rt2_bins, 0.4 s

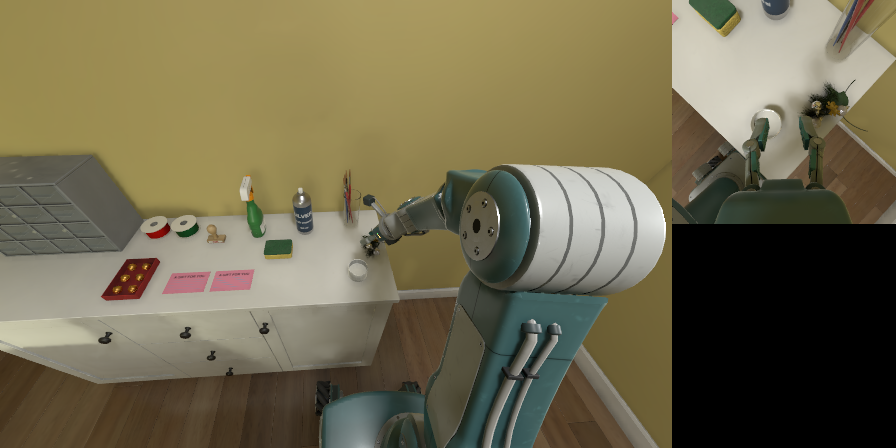R 508 59 208, 38 43 -82, 75 -66 0, 34. Base. Head 0 45. Camera 23 155 746, 71 0 -70, 0 -100 0

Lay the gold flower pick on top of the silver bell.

0 141 87 94 125 135 87 132 128 128 128 128 128
